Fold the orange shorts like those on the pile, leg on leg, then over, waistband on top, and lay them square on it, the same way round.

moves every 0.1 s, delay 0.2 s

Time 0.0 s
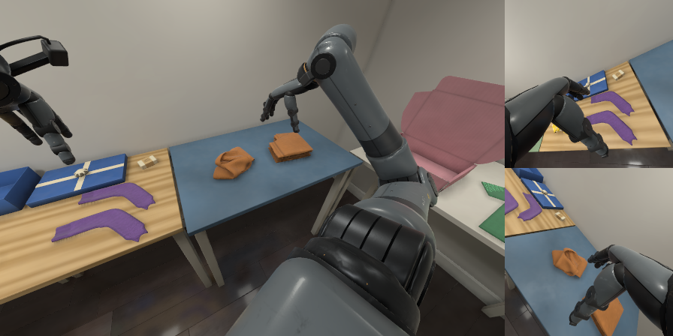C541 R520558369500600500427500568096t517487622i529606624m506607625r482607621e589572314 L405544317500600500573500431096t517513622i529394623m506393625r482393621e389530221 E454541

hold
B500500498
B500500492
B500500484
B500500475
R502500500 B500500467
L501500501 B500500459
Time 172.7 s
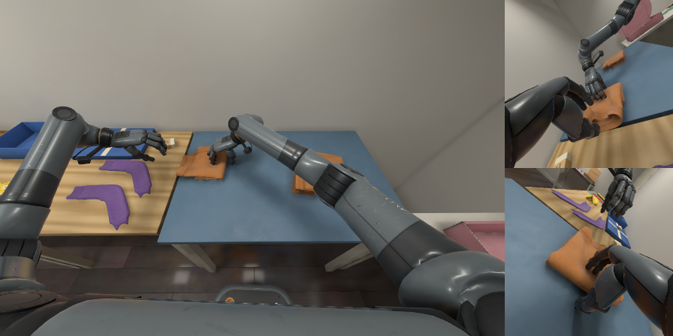C550 R465633370489599500401489503061t517507623i527585625m506585625r484586621e548578303 L409610359540590514414543471039t517481623i526425625m506425625r485425621e384583263 E502550

R498503500t502526496i499485499m500492499r500496500
R498503500t502525495i499484498m500491499r500495500
R498503500500500500500t499493501i500499500m500498501r500499500
R499503500t499486502i500502500m500498501r500498500
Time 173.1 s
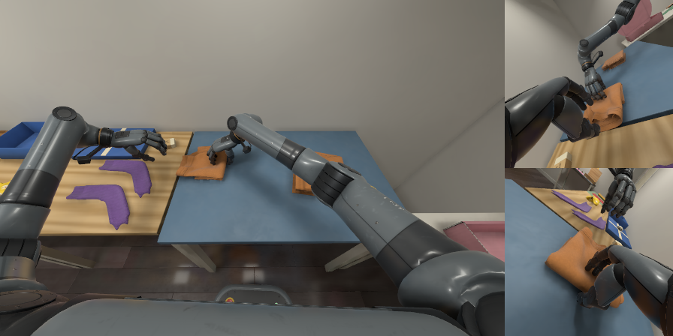C550 R464633370489599500401489502035t518527622i526577624m506580624r484579621e547578303 L409610359540590514414543471039t517481623i526425625m506425625r485425621e384583263 E502550

R499503500500500501500t498482503i500504501
R498503500t500496501i500500501m500496501r500496500
R497503500500500501500t500501500r500497500
Rt500505500i500497500m500496500r500496500
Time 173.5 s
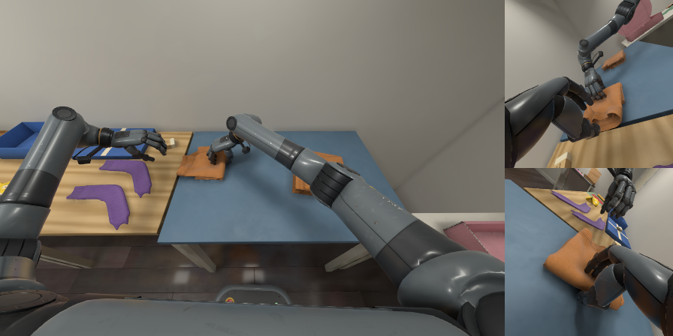C550 R463633370487599500401487502042t517517623i526575624m506576624r485577621e546578303 L409610359540590514414543471039t517481623i526425625m506425625r485425621e384583263 E502550

R498504500499500501500t500508499i500497500m500499500r501494500
R498503500499500502500t501517497i499492498m500497499
R497503500500500502500t503528492i499486496m500493498r500495500
R497502500500500502500t503532489i499482495m500490498r500496500
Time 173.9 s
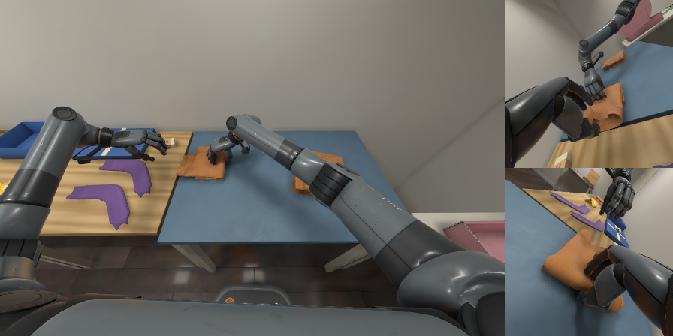C550 R462633370486599500401486502034t517522623i526571624m506572624r485571621e545578302 L409610359540590514414543471039t517481623i526425625m506425625r485425621e384583263 E502550

R498502500500500502500t503525490i499484496m500491498r500496500
R499503500500500502500t502516494i499487497m500492499r500496500
R499503500500500503500t502515494i499486496m500492498r500495500
R499503500500500504500t503517493i499485496m500491498r500495500
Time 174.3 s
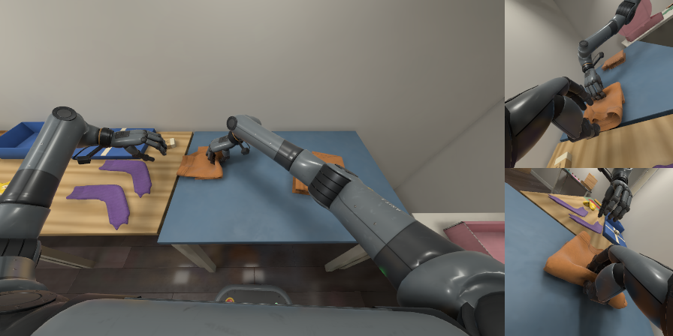C550 R461633370482598500402482502005t518542618i525562623m506566623r486567621e545579302 L409610359540590514414543471039t517481623i526425625m506425625r485425621e384583263 E502550

R498504500500500504500t503518492i499485495m500491497r500495500
R498503500500500504500t503519491i499484494m500490497r500495500
R498503500500500505500t503520491i499483494
R498503500500500506500
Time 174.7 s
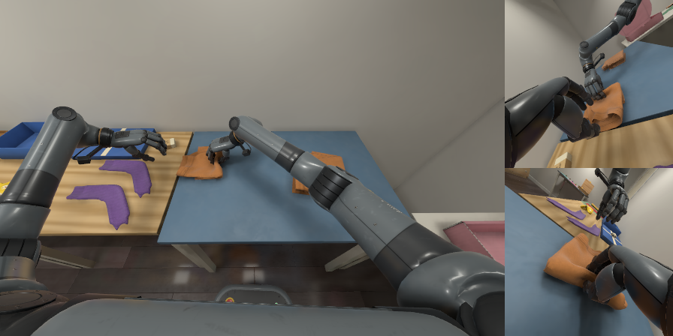C550 R460633370476597500403476502005t518542619i525562624m506564623r486562621e546580301 L409610359540590514414543471039t517481623i526425625m506425625r485425621e384583263 E502550

R499503500500499507500t503521491m500491497r500497499
R499503500500499505500t503521490i499482493m500490497r500497499
Rt503522490r500496499
Ri498481493m500489496
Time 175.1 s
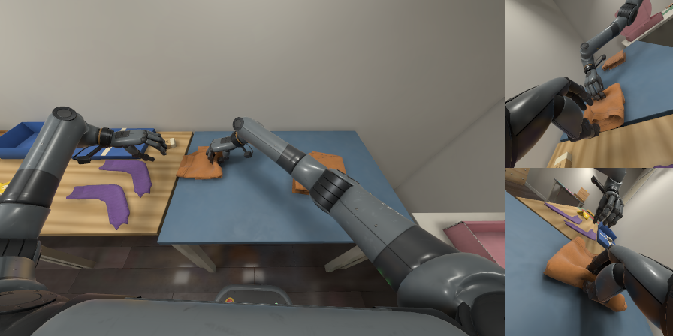C550 R459633370468595500405468501004t518542620i525562624m506563624r486561622e546582300 L409610359540590514414543471039t517481623i526425625m506425625r485425621e384583263 E502550

hold
hold
Rt503523489i498480492r500497499
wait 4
R501498500500501501500
R502492500500501502500
R503488500500500503500
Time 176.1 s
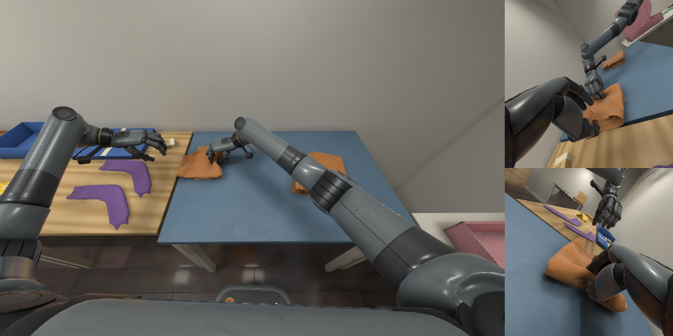C550 R459632370467594500406467501004t518542620i525562624m506562624r486559622e547583300 L409610359540590514414543471039t517481623i526425625m506425625r485425621e384583263 E502550

R503486500500500503500r500496499
R503485500500500503500
R503484500500500503500
R504484499500500503500
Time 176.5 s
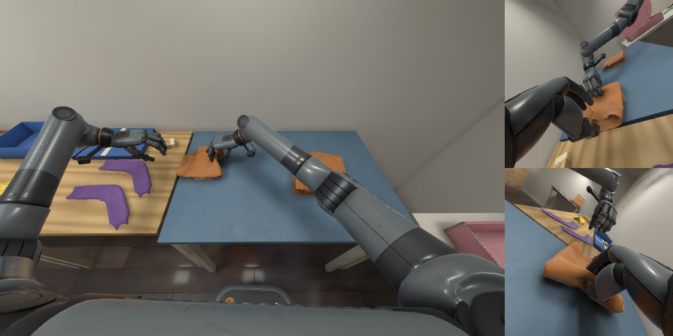C550 R460627370463593501407463502004t518541620i525562624m506562624r486559622e551583300 L409610359540590513414543471039t517481623i526425625m506425625r485425621e384583263 E502550

R505484499500501503500
R506483499500501504500
R506482499500501504500
R507481499500501503500
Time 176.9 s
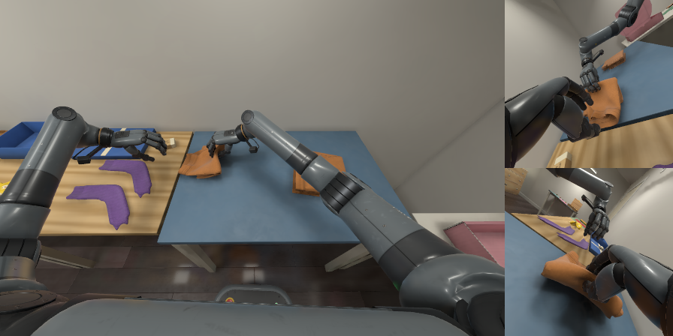C550 R462620370459591501409459503004t518541620i525562624m506562624r486558622e555584299 L409610359540590513414543471039t517481623i526425625m506425625r485425621e384583262 E502550

R507481498500500503500
R508480497500500504500
R510480497500501504500
R511480498500501504500
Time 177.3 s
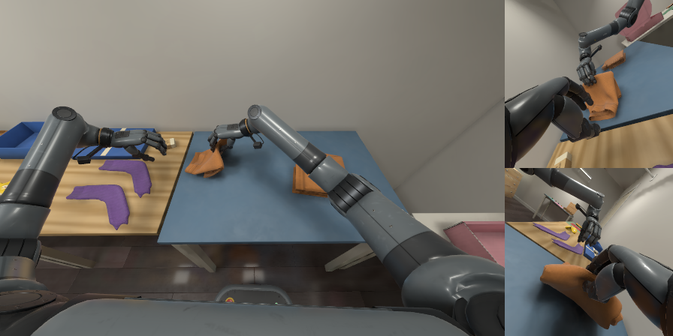C550 R465612369455589502411455503004t518541620i525562625m506562624r486558621e560585299 L409610359541590513414543471039t517481623i526425625m506425625r485425621e384583263 E502550

R511480498500501504500e514499498
R512482497500501504500m500489496e515499498
R513483496500501504500
R514484497500501503500
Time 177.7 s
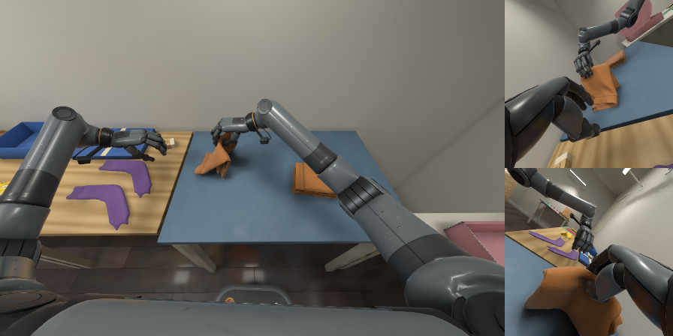C550 R469603368450586503414450505004t518542620i525562625m506562624r486558621e567585297 L409610359541590513414543471039t517481623i526425625m506425625r485425621e384583262 E502550

R515485497500501503500
R516486496500500503500
R518486496500500503500
R520486496500501502500
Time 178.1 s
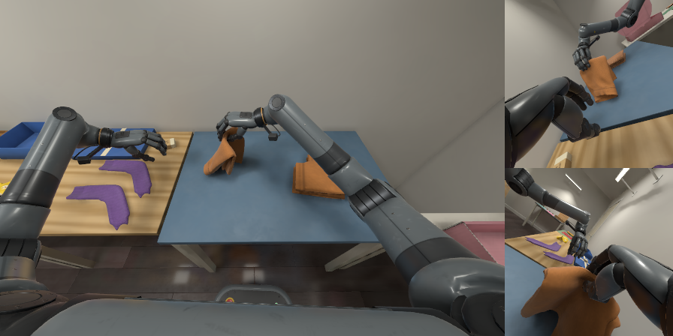C550 R475597367446584504416446506004t518541620i525562625m506562625r486558621e573586295 L409610359541590513414543471039t517481623i526425625m506425625r485425621e384583263 E502550

R521486496500501502500
R522488495499501502500
R521489496500501502500
R513493498
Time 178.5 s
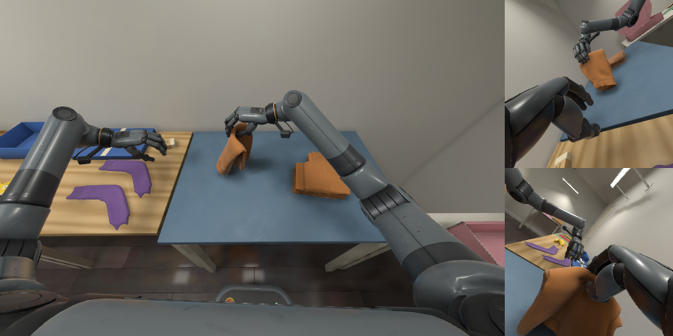C550 R484591365443582505418443507004t518541620i525562625m506562625r486558621e579587292 L409610359541590513414543471039t517481623i526425625m506425625r485425621e384583263 E502550

R504497499
Rt503524489
hold
hold
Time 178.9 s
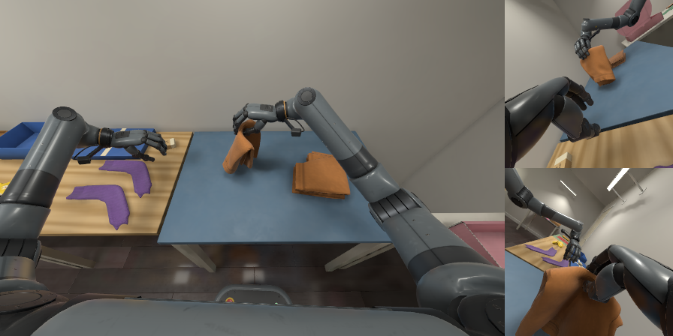C550 R489588364442581505419442508004t518541620i525562625m506562625r486558621e581587291 L409610359540590513414543471039t517481623i526425625m506425625r485425621e384583263 E502550

Rt503524488i498479492m500489495
Rr500497500
R502499499
R509494498500500501500t503525488i498478491m500488495
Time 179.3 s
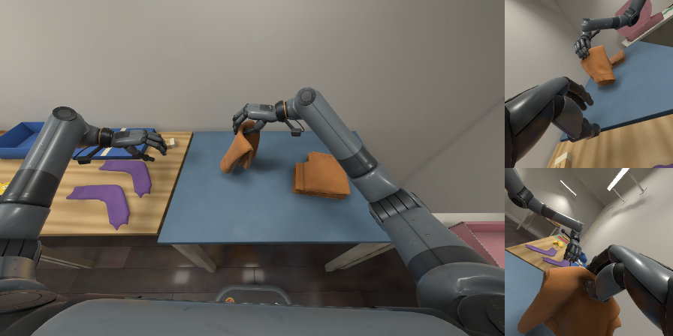C550 R489589364442581505419442508004t518542621i525562625m506562625r486558621e581587291 L409610359540590513414543471039t517481623i526425625m506425625r485425621e384583263 E502550

R518489497500500502500r500497499
R523489496500500503500
R524493495500500503500r500497499
R522495496500501502500
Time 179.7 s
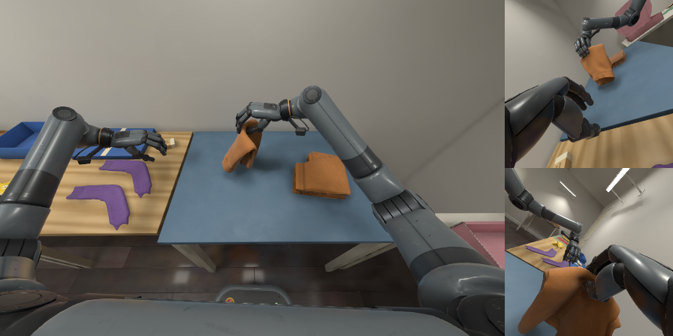C550 R494586363441580506420441508004t518542621i525562625m506562625r487557622e585588289 L409610359540590513414543471039t517481623i526425625m506425625r485425621e384583262 E502550

R521496496500501502500
R521497496
R520498497500501501500r500497499
R520498497
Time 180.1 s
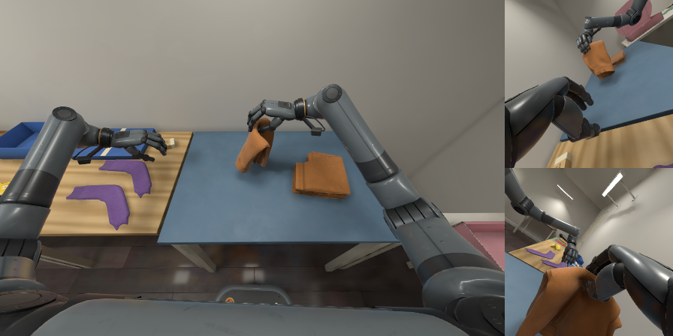C550 R503584362438578507422438508004t518542621i525562625m506562625r487557622e590589284 L409610359541590513414543471039t517481623i526425625m506425625r485425621e384583262 E502550

R520499497499501501500
R519498497e511498492
R518499497500501501500
R518498497
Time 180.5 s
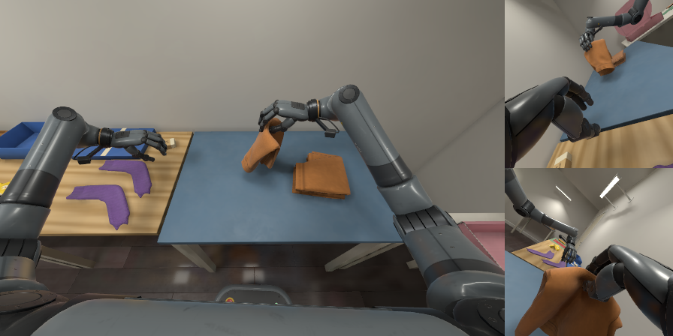C550 R512583361438578507423437510004t518542621i525562625m506562625r487557622e595589281 L409610359540590513414543471039t517481623i526425625m506425625r485425621e384583263 E502550

R517499497500501501500
R517499498
R517499498
R516500498500501500500
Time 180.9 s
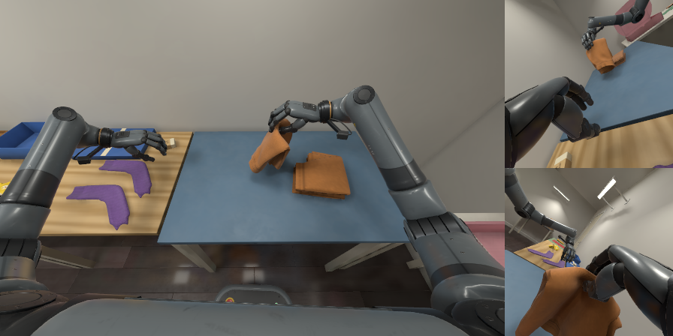C550 R519583360437577509424436511004t518542621i525562625m506562625r487557622e598589277 L409610359540590513414543471039t517481623i526425625m506425625r485425621e384583263 E502550

R514499498500501501500
R513499497
R513500498
R508500499
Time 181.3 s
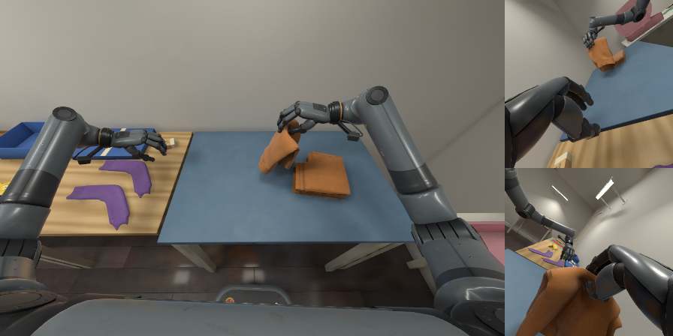C550 R526582359436576509424436512004t518542621i525562625m506562625r487557622e600590275 L409610359540590513414543471039t517481623i526425625m506425625r485425621e384583263 E502550

hold
hold
hold
hold
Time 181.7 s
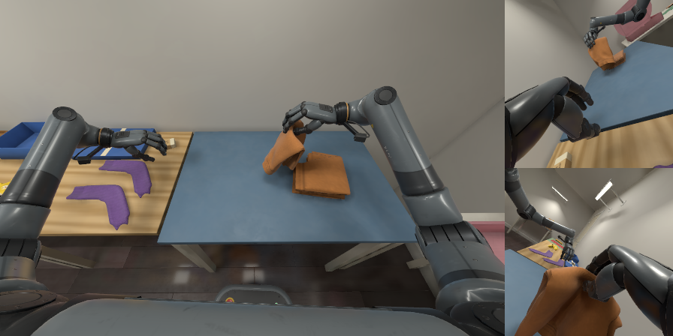C550 R529583358436577509424436512004t518542621i525562625m506562625r487557622e601590274 L409610359540590513414543471039t517481623i526425625m506425625r485425621e384583262 E502550

hold
hold
hold
hold
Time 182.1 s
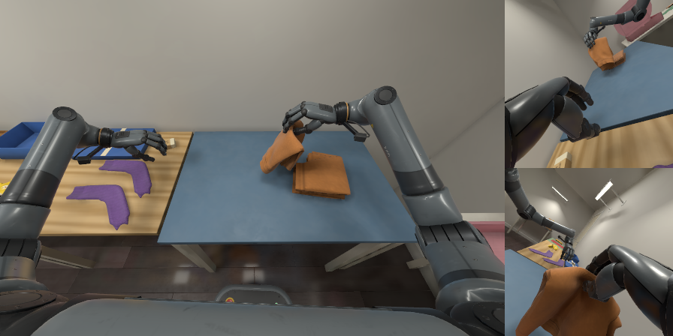C550 R529583358436577509424436512004t518542621i525562625m506562625r487557622e601590274 L409610359540590513414543471039t517481623i526425625m506425625r485425621e384583262 E502550

hold
hold
hold
hold
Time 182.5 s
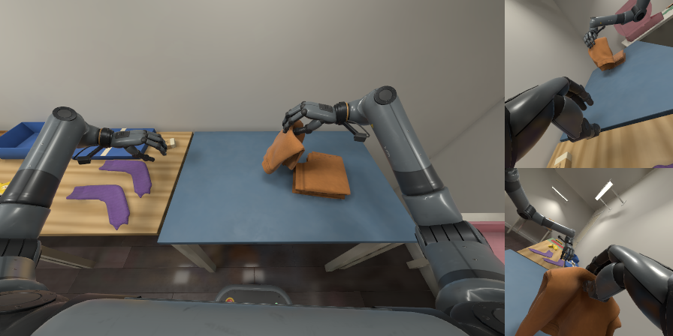C550 R529583358436577509424436512004t518542621i525562625m506562625r487557622e601590274 L409610359540590513414543471039t517481623i526425625m506425625r485425621e384583262 E502550

hold
hold
hold
hold
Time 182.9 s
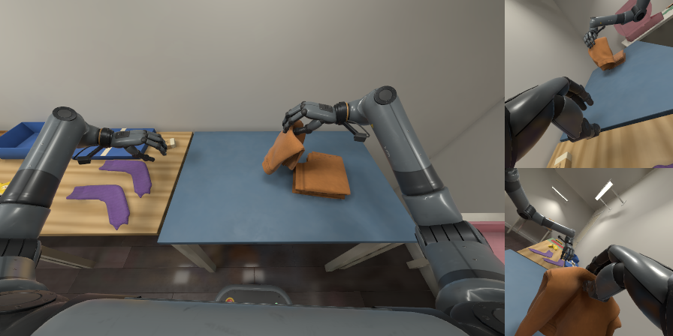C550 R529583358436577509424436512004t518542621i525562625m506562625r487557622e601590274 L409610359540590513414543471039t517481623i526425625m506425625r485425621e384583262 E502550

hold
hold
hold
hold
